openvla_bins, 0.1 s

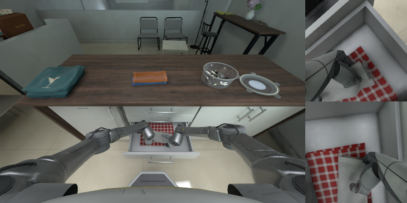R 107 334 931, -58 -8 81, 39 85 36, 39, tips 14 23 134, 25 79 135, 6 77 135, -11 77 131. L -46 320 949, -1 -10 99, 0 -99 -10, 0, tips 17 -39 134, 25 -55 136, 2 -54 136, -12 -51 131. Base. Head 0 49. Camera 1379, 0 -66 -75

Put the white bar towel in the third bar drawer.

129 128 127 128 128 128 90 128 128 128 128 128 128 128 128 128 128 128 128 128 128 128 128 128 128 0 128 128 128 128 128 128 128 128 128 128 128 128 128 128 128 128 128
